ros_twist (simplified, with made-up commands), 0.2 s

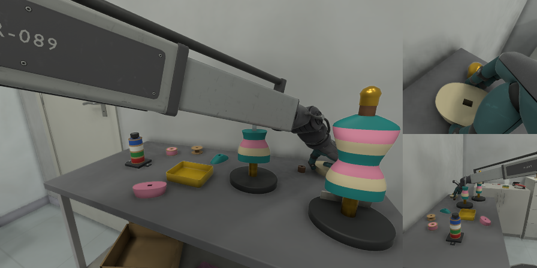R 765 -489 819, 41 10 -91, 22 -97 0, 56, tips 16 13 122, 23 86 123, 6 82 123, -8 31 76, -18 32 69. Base. Camera 87 -364 1094, 87 42 -25, 42 -90 -4

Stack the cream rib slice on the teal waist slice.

twist: {linear: {x: 0.000, y: 0.000, z: 0.000}, angular: {x: 0.00, y: 0.00, z: 0.00}}
gripper: {position: 0.039}
thumb: {thumb_x: 0.003, thumb_y: 0.016, thumb_z: -0.005}
index: {index_x: 0.000, index_y: -0.011, index_z: 0.000}
middle: {middle_x: 0.000, middle_y: -0.017, middle_z: -0.006}
ring: {ring_x: 0.000, ring_y: -0.002, ring_z: -0.009}
little: {little_x: 0.004, little_y: 0.000, little_z: -0.009}
cmd_vel: {linear: {x: 0.000, y: 0.000}, angular: {z: 0.00}}
